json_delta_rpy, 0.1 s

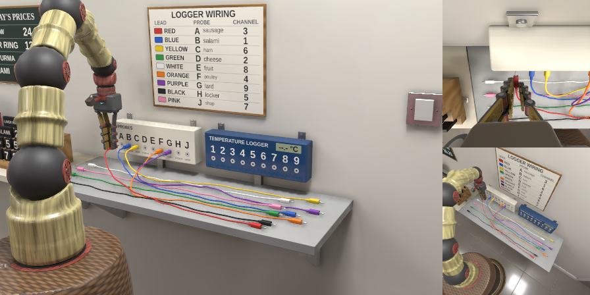R 610 325 97, 1 0 -100, 3 -100 0, 11. Base. Camera -637 -837 549, 83 48 -28, 49 -87 -3

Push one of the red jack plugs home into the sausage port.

{"arm": {"position": {"x": 1.3, "y": 0.0, "z": -0.1}, "rotation": {"roll": 0.0, "pitch": -0.1, "yaw": -0.3}, "grip": 0.00}}
